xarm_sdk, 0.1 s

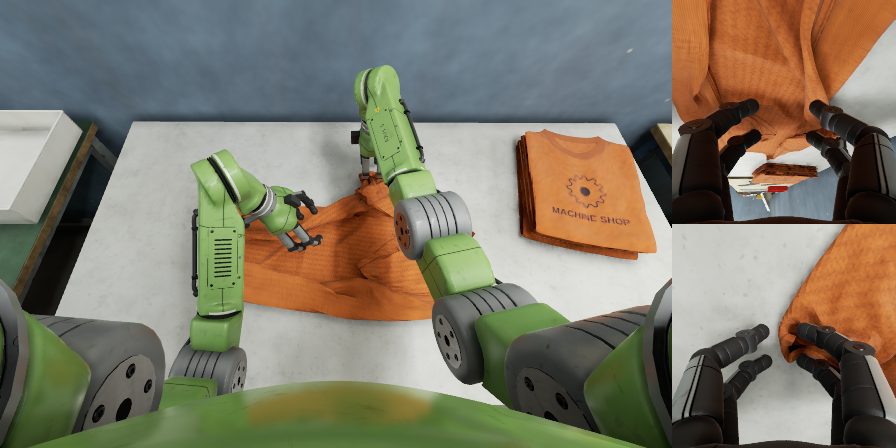R 613 -95 37, 0 -5 -100, -100 -2 0, 27, tips 18 -22 146, 18 21 147, -18 21 146, -18 -21 146. L 402 62 101, 12 -46 -88, 98 18 5, 50, tips 19 33 147, 18 -33 146, -18 -33 147, -18 33 147. Base. Head 0 63. Camera 97 0 718, 45 0 -89, 0 -100 0
right.set_servo_cartesian([612.6, -94.7, 36.7, 179.7, -2.9, -88.6])
right.set_gripper_position(180)
right.move_thumb(18.3, -21.7, 146.3)
right.move_index(18.4, 21.0, 146.7)
right.move_middle(-18.4, 21.1, 146.4)
right.move_ring(-18.4, -21.4, 146.2)
left.set_servo_cartesian([402.1, 61.7, 101.1, 177.0, 28.0, 98.9])
left.set_gripper_position(334)
left.move_thumb(18.7, 32.6, 146.7)
left.move_index(18.4, -32.9, 146.5)
left.move_middle(-18.4, -32.9, 146.9)
left.move_ring(-18.4, 33.0, 146.9)
base.move(0.0, 0.0, 0.0)
head.move(0.0, 63.1)

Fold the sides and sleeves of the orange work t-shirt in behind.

right.set_servo_cartesian([611.4, -95.8, 61.3, 179.7, -2.9, -89.7])
right.set_gripper_position(272)
right.move_thumb(18.3, -28.3, 146.2)
right.move_index(18.4, 28.0, 146.7)
right.move_middle(-18.4, 28.1, 146.3)
right.move_ring(-18.4, -28.4, 146.2)
left.set_servo_cartesian([402.0, 61.6, 101.2, 177.0, 28.0, 98.9])
left.set_gripper_position(335)
left.move_thumb(18.7, 32.8, 146.7)
left.move_index(18.4, -32.6, 146.5)
left.move_middle(-18.4, -33.3, 147.0)
left.move_ring(-18.4, 33.2, 146.9)
